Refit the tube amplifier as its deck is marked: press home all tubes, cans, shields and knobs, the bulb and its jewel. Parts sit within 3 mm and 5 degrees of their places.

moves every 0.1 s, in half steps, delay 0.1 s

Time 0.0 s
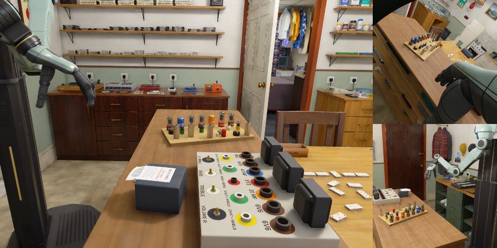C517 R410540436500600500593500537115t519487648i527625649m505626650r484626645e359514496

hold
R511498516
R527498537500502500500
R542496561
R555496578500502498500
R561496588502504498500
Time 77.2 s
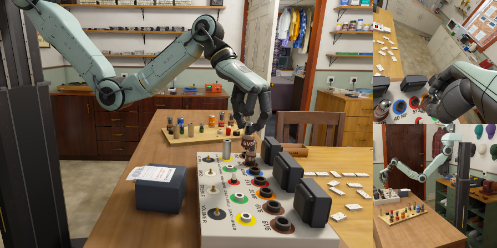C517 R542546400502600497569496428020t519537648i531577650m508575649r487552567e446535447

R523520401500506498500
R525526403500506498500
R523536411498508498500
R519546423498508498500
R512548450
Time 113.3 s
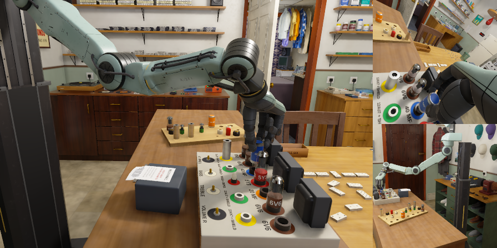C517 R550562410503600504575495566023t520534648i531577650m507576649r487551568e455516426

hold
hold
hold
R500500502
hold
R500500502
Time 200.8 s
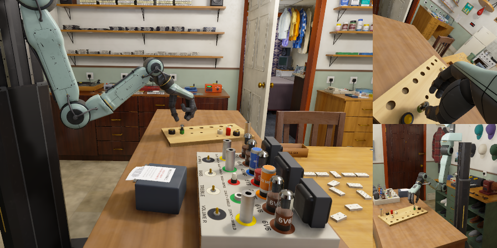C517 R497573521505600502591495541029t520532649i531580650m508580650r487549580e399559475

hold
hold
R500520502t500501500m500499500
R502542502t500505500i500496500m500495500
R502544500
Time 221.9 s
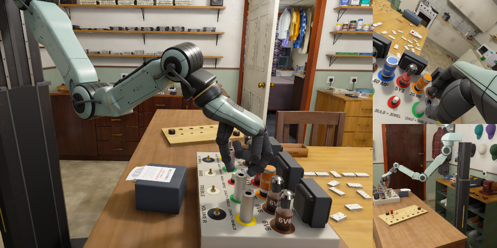C517 R532562378505600498596495473025t519534649i531578650m508578650r486549579e434537429

Rt500505500i500494500m500495500
Rt500505500i500494500m500495500
Rt500505500i500494500m500495500
Rt500505500i500494500m500495500
Rt500505500i500494500m500495500
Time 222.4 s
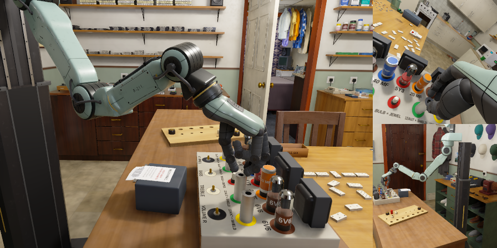C517 R532562378505600498596495473008t520542649i531569650m508570650r486549579e434537429

Rt500505500i500494500m500494500
Rt500505500m500494500
R500502500t500502499i500497499m500499499
R500508500t500507498i499496498m499497498r500500499
R500516502t501510497i499495498m499495498r500500496
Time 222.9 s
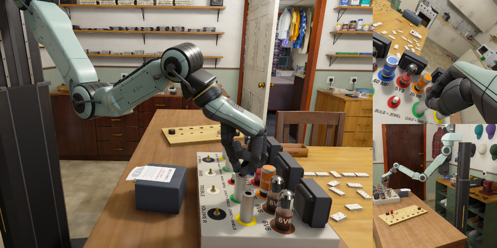C517 R532563378505600498596495473000t520548649i531562650m508563649r486549579e434537429

R498524502t501511497i499495498
R496534502t501507498i499496499m500497499r500500496
R498544500t501509497i499495498m500496498r500500497
R502550500t501508497m500496498r500500497
Rr500501497
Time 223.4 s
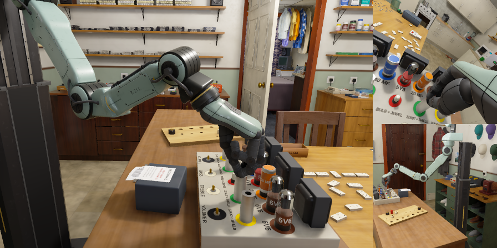C517 R532564378507600498596493473000t520552648i531562650m508562649r486549574e433538430

R504536502i498495498r500501497
R506516500r500501497
R506506500r500501497
Rr500501497
Rr500501498
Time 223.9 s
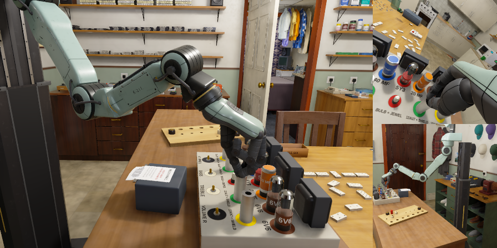C517 R532564378505600499596495473000t519551648i531561650m508561649r486551569e434538430

R500506502r500501499
hold
R500502500t501506498i499498499m500499499r500500501
R500494500t501496500i500506500m500507500r500498505
R502482508500498500500t500485501i502515501m500516501r500497509
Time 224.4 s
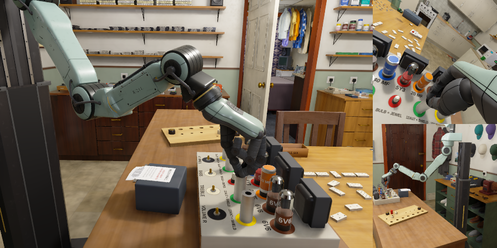C517 R532564378505600498596495473000t520551648i531562650m508562649r486551568e434538430

R503468522500492500500t500481501i501516500m500518501r500500508
R505468544500484500500i500513500r500499507
R508476568500474500500m500505500
R511484586500466500500
R511488596500464500500
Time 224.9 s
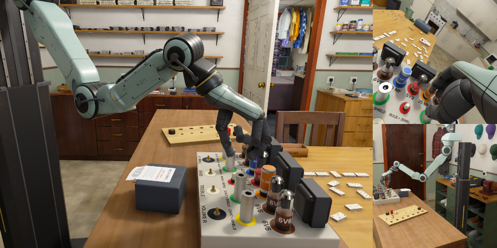C517 R534557390505600499599494488029t520532649i531580650m508581650r486548579e435537432

R513492602502464500500
R513494604502466502500
R513498604502466502500
R513500604502466500500
R513502604502468500500
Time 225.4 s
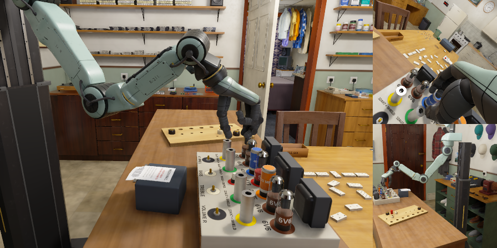C517 R537555418505600501598495521030t520532649i531580650m508581650r486548579e437539439

R513502604502468500500
R513504604500468500500
R514506606500468500500
R514508606502470500500
R513508602502470500500
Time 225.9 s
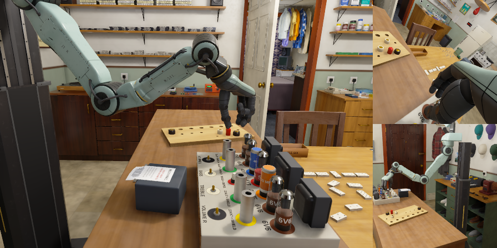C517 R541556448505600502586495550030t520532649i531580650m508581650r486548579e441539448

R511508602502468500500
R511510604502468500500
R513512602500470500500
R513514602500470500500
R513516602502468500500
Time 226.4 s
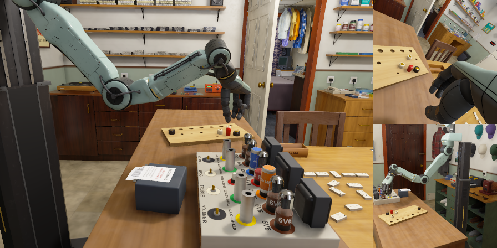C517 R544559476503600503568496573030t520532649i531580650m508581650r486548579e446537458

R513518600502468500500
R513520600502466498500
R513524600502466498500
R511530596502466500500
R511536588500466500500
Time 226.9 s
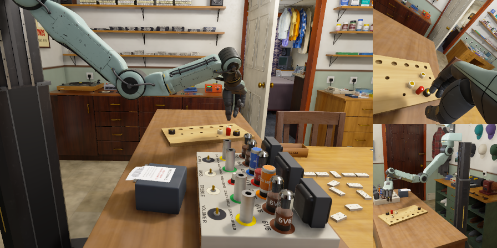C517 R548566504502600505541495591030t520532649i531581650m508581650r486548579e455530469

R508540572500472498500
R506542546502482498500
R503534522502492500500
R502514506
R500502500500500498500
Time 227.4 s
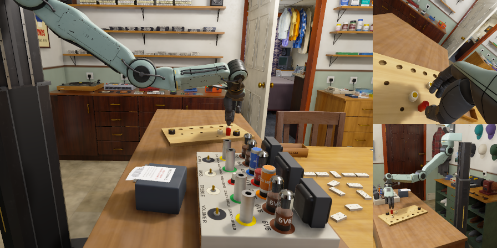C517 R550575519500600505523495597030t520532649i531581650m508581650r486548579e462521476

hold
hold
R500500500
hold
R500500496
hold
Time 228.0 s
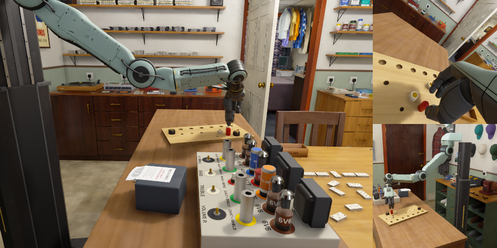C517 R550575519501600505523495597030t520532649i531581650m508581650r486548579e461521476

R500500498
hold
hold
R500522502t500502500i500499500m500498500
R500542504t500505500i500495500m500495500
R500544504t500505500m500495500
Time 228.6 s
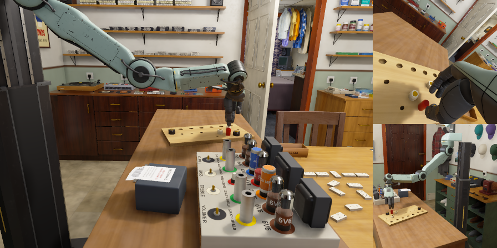C517 R550577518501600505523495597029t520532649i531580650m508580650r486548579e462521476

R500534500t500505500i500495500m500495500
R498520500t500504500i500495500m500495500
R500508500t500504500i500495500m500495500
R500502500t500504500i500495500m500495500
Rt500502499i499499499m500499499
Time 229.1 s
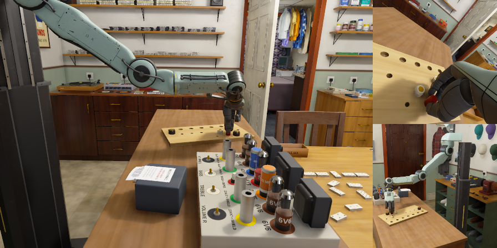C517 R550585519501600505523495597015t520539649i531573650m508572650r486548579e462521476

Rt500507498i499497499m500497498r500500498
Rt501513496i499495498m500495497r500500496
Rt501514496i499494498
Ri499493498m499493498r500500496
Rr500500497
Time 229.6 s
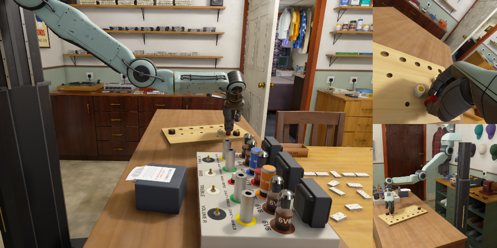C517 R550585519501600505523495597012t520540648i531572650m508571650r486548576e462521476

Rr500501497
Rm500494497r500501497
hold
Rr500501497
hold
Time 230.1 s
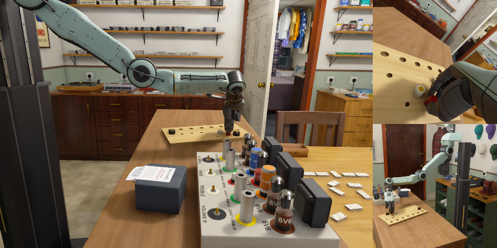C517 R550585519501600505523495597012t520540648i531571650m508571650r486549571e462521476

hold
R498482490500504500500r500501498
R495464476500512500500
R493460460500522500500
R490464448500530500500
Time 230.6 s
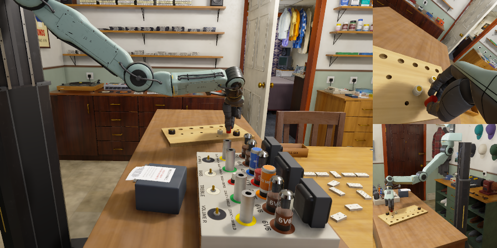C517 R549580515502600505529495596012t520540648i531571650m508571650r486551568e459524475

R490466438500532500500
R492468432500534502500
R490470430500536502500
R490472428500534500500
R489472422500534500500
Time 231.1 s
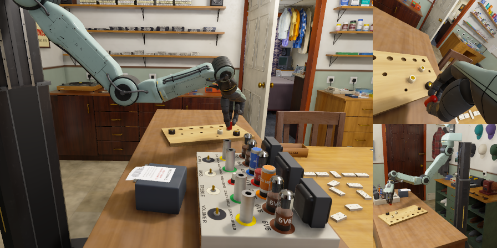C517 R546571497503600504558495581012t520540648i531571650m508571650r486551568e449535468

R489474420500536502500
R487476418500536502500
R489476418498534500500
R489478418498534500500
R487478418500534500500
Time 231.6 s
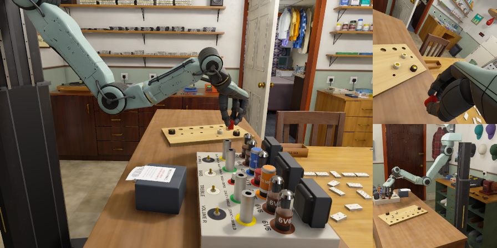C517 R543564475505600503582494557012t520540648i531571650m508571650r486551568e441541461

R487480416500534500500
R489480416498534502500
R489484418498534502500
R489484418498534500500
R489486418498536500500
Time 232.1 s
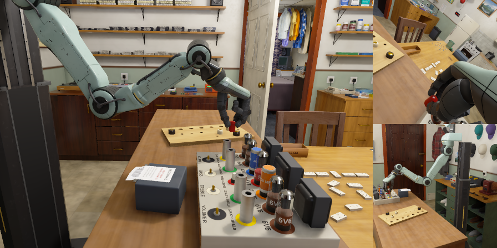C517 R540559452505600502596495527012t520540648i531571650m508571650r486551568e436544456

R489486418500536500500
R489490418500534500500
R489492418498534500500
R489494420498534502500
R489496422498534500500
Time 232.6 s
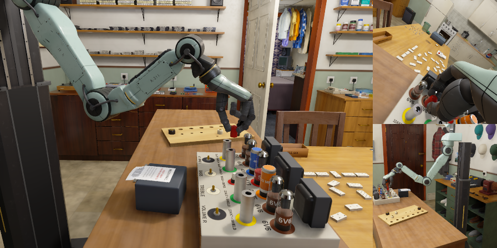C517 R537556429505600500600495493012t520540648i531571650m508571650r486551568e434544450

R489500422498536500500
R490504426498536500500
R490508430498534500500
R492514432500534500500
R492524438500536500500
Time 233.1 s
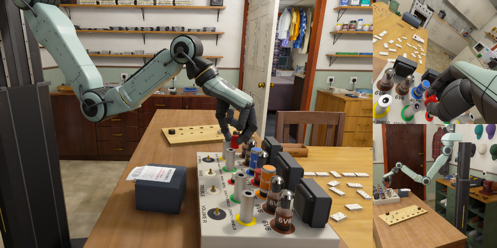C517 R534557408505600498592495461012t520540648i531571650m508571650r486551568e433544446

R492534446498534500500
R495542462498522500500
R497544480498510500500
R498530492t502514496m500495498r500501500
hold
